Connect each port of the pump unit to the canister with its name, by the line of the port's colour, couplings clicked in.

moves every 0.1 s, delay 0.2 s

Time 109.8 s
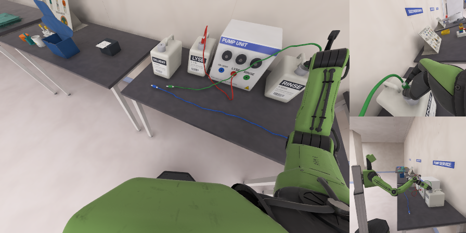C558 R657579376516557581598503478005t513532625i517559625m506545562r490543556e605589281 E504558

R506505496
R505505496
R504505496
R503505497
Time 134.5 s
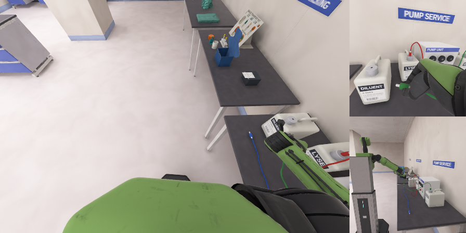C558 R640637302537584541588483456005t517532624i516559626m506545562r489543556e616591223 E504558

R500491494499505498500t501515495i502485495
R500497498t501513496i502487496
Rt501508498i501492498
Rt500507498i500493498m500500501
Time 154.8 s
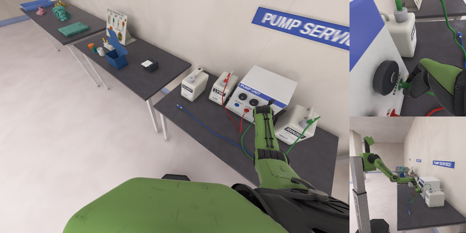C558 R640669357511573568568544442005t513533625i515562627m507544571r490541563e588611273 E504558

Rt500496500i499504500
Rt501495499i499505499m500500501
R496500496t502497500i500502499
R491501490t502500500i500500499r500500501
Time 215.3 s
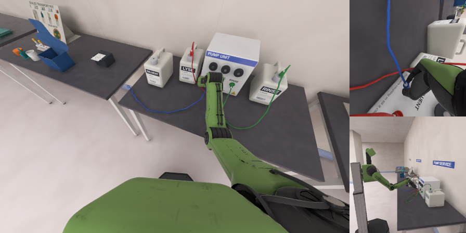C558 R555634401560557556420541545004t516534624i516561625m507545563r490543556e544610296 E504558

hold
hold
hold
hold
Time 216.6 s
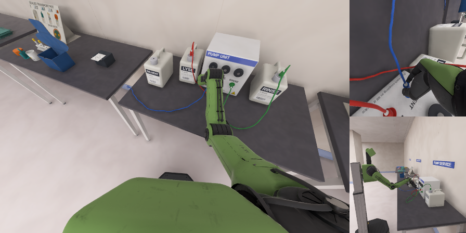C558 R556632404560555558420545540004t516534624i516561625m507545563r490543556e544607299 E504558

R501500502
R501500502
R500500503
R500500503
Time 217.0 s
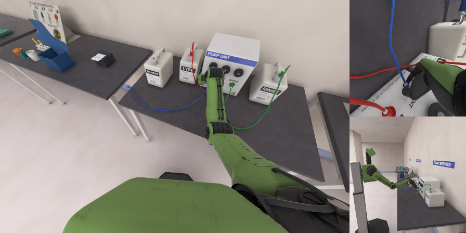C558 R556632405561555557421545540004t516534624i516561625m507545563r490543556e544606300 E504558

R500499503500500500500
R500500502
R500500502t502519493i503479492
Rt501517494i502481493
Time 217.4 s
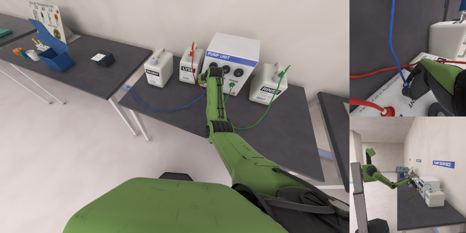C558 R557632406561555557421545540004t516534624i516561625m507545563r490543556e545605301 E504558

Rt501519493i502480492
Rt501523491i503476490
Rt502527488i506472487
Rt502531486i506469485
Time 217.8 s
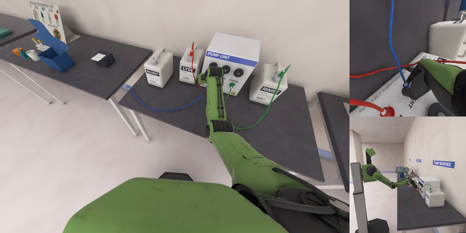C558 R556632406561555557421545540004t517534624i516561625m507545562r490543556e545604301 E504558

Rt503535482i507464480
R501499502t503536481i508463479
R501500504t503535482
R501500504t503533483i507465480
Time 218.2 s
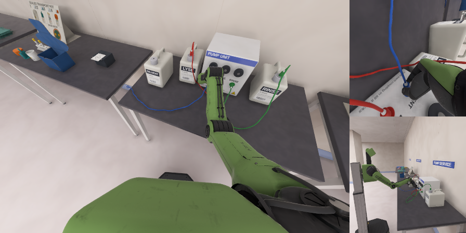C558 R556632407561555557421545540003t517535623i516561625m507545562r490543556e545604301 E504558

R502499505t502532484i507466481
Rt501531485i507467482
R502499504t500530486i506467483
R502500503
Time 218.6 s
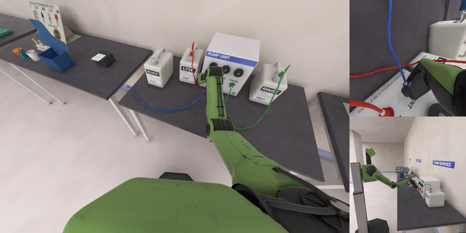C558 R557632408561555557421546540003t518535623i515561625m507545562r490543556e545603302 E504558

hold
Ri506468484
Rt499529487
hold
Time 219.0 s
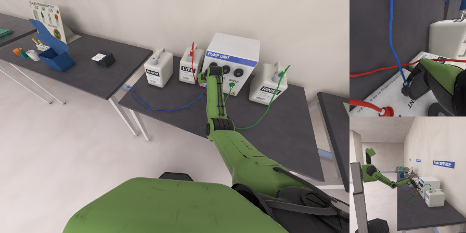C558 R557632408561555557421546540003t518535623i516561625m507545562r490543556e545603302 E504558

hold
Rt499515495i503483494
Rt500501500i500500501
R502499503t500499500i500502500
Rt500498500i500502500
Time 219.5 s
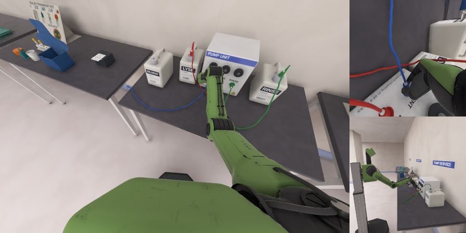C558 R557632408561555557421546540004t518534624i516561625m507545562r490543556e545603302 E504558

Rt500497499i500502499
hold
R500500499t500498500
hold
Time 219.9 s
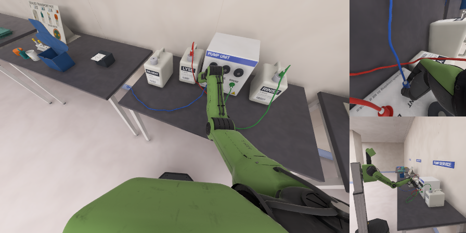C558 R557632409561555557421546541008t518532623i515565625m507545562r490543556e545602302 E504558

hold
hold
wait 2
R498500495
R494501487
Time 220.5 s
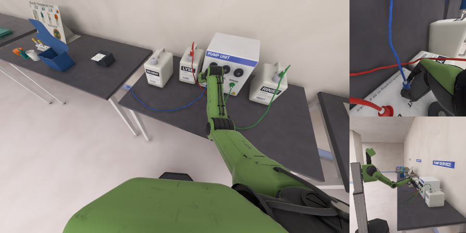C558 R557632408561555557421546541010t518530624i515565625m507545562r490543556e545603302 E504558

R492501485500499501500
R495500490t499498500m500499505r500498504
R499500496t498498500m500498507r500499505
R500500499t497498500m499499508r500499505
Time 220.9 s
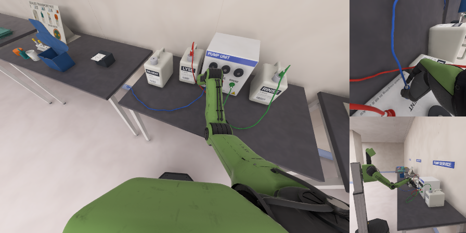C558 R555632404560555558420545540010t518530624i515565625m507545564r490542556e543607298 E504558

Rr500499506
Rt499499501m499500505
R500500500m500500502r500499504
Rt500504500i500497500m500500503
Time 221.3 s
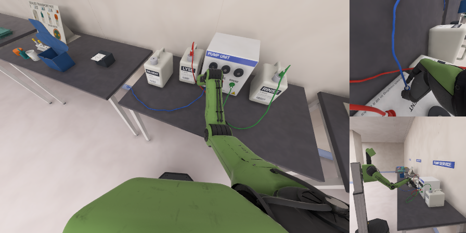C558 R554632403560556558420545540012t516528624i516566625m506543572r490541564e543608298 E504558

Rt500505500
Rt500505500i500496500
Rt499504500i500496500
Rt499504500i500496500
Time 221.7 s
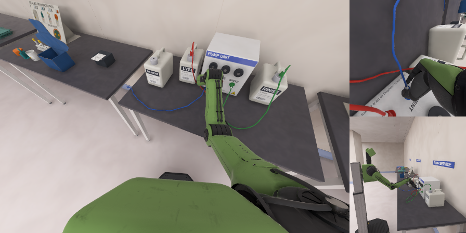C558 R554632403560556558420545540006t516532624i516563625m506543575r490540566e543608298 E504558

Rt499500500i500499500
Rt501510497i501490497m500500498r500500499
Rt500501500i500498500m500500499r501500500
Rt501509497i501492497m500500499r500500499
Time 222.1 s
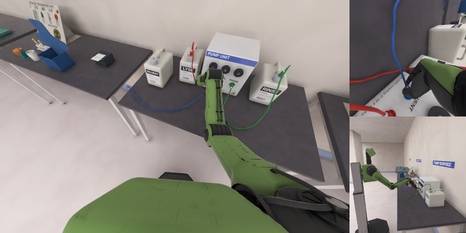C558 R555632403560556558420545540000t515536624i516558625m506543574r490540566e543608298 E504558

Rt502520492i503482492m500500497r500500497
Rt503526488i505476488
Rt503523490i505478490m500500497r500500497
Ri504479490m500500497r500500497
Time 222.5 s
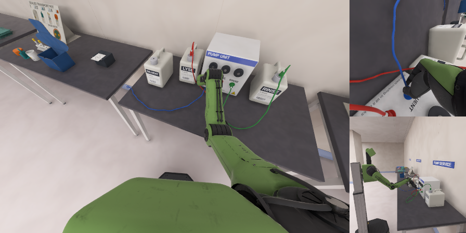C558 R555632403560555558420545540000t515539623i516556624m506543572r490540564e543607298 E504558

Rt502521491i504480491m500500497
Rt502519492i503481492m500500497r500501497
Rt502517493i503483493m500500497r500501497
R500499500t502516494i503484494m500500497
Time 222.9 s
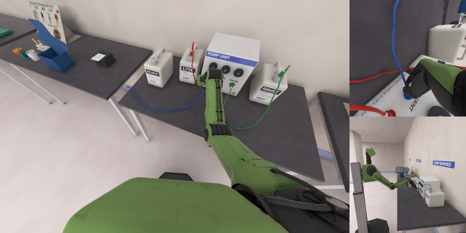C558 R555632403560556558420545540000t515539623i516556624m506544568r490540560e543607298 E504558

Rt502515495i503486495m500500497r500501498
R500498501t501514495i502487495m500500497
R500499503t501512496i502488496m500501498r500501499
R501499504t500509497i501491497r500501499
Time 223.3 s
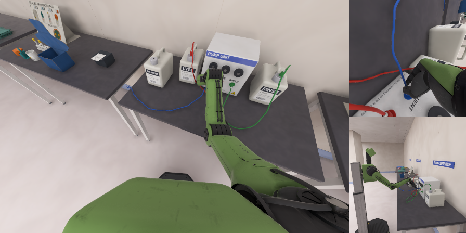C558 R555632403560556558420545540000t516539624i517556625m506544564r490542557e543607298 E504558

R502499505t500508498i501493498m500501499
R503500506t500506498i500494498
R503500507t500505499i500496499m500500501r500500501
Rt499503499i500497499m500499502
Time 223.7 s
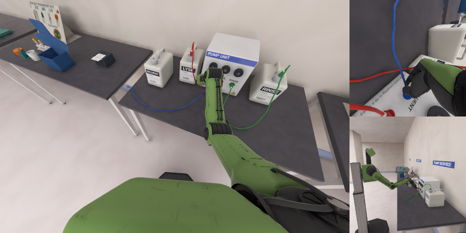C558 R555632404560556557420545540000t516538624i517557625m506545563r490543556e544606300 E504558

R503500506m500499503r500499503
R503500505t498503499i500497499m500499503
Rt498505499i500497499m500500503r500499502
Rt498508498i500494498m500500501
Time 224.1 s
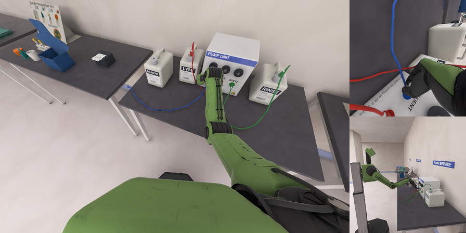C558 R555632405560556557420545540000t517537624i517556625m506544566r490542558e544606300 E504558

R504499504t500516495i502486495
Rt501525490i504477490m500500499r500500499
R505499506t501526488i504476488m500501498r500501498
R506498508501501499500t501524489i504477489m500500497
R508497509t501521491i504480491m500501497r500501498
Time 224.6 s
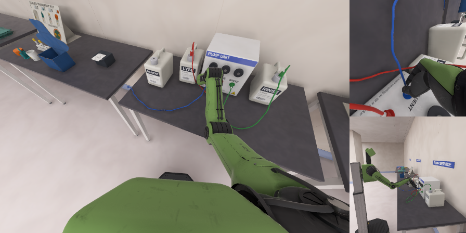C558 R555632405560556557420545540000t517538624i516556625m506544566r490542558e544606300 E504558

R509498511t500519492i503481492
R510497513i503482493
R511497514t500518493i503483493
R512497514502501499500
